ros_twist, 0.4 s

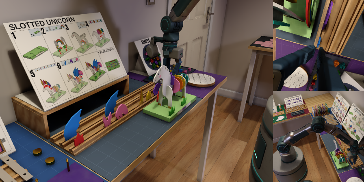R 573 -336 70, 1 0 -100, 98 -18 1, 11. Base. Camera 245 666 471, 40 -82 -41, -90 -45 0

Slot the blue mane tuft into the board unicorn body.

twist: {linear: {x: -0.006, y: 0.003, z: -0.074}, angular: {x: -0.02, y: 0.01, z: 0.00}}
gripper: {position: 0.011}
cmd_vel: {linear: {x: 0.000, y: 0.000}, angular: {z: 0.000}}
